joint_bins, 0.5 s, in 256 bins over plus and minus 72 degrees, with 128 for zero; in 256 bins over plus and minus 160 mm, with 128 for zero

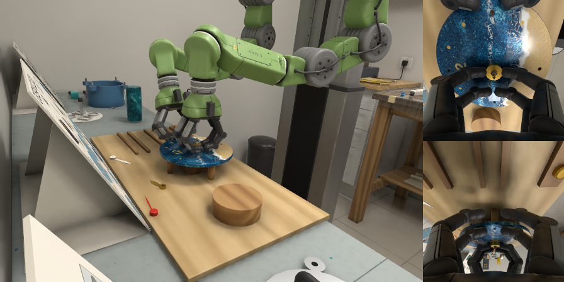R joints -10 -13 56 61 163 121 -25, 484 -16 57, 1 43 -91, -100 2 0, 23, tips 18 -20 131, 18 19 130, -18 20 131, -18 -19 131. L joints -14 -17 71 49 47 -130 57, 486 100 65, 1 0 -100, -100 7 -1, 21, tips 19 19 130, 18 -18 131, -18 -10 127, -18 9 127. Torso joints 722. Base. Camera 850 661 340, -54 -76 -35, -83 56 6

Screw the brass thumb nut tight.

128 128 128 128 128 128 128 47 128 128 128 128 128 128 128 128 128 128 128 128 127 141 112 135 133 121 29 12 128 131 129 128 125 130 128 124 130 128 131 130 128 128 128 128
